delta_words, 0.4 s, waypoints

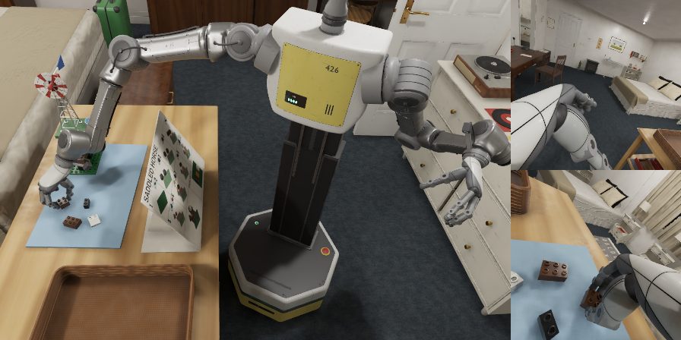R -607 1029 795, 0 100 0, -73 0 -69, 26, tips 15 28 133, 26 70 135, 8 70 135, -11 43 68. L 523 707 600, -78 59 -20, -20 6 98, 104, tips 9 10 133, 25 -112 135, 6 -113 135, -11 -113 131. Camera 1066, 5 72 69, 100 -7 0

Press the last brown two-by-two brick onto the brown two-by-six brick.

R right 4 up 42 away 49 tipnear 5 cw 11 tipleft 12 close 15t504533488i498483495m499484494r500501495 L right 1 away 1 tipaway 0t500500500
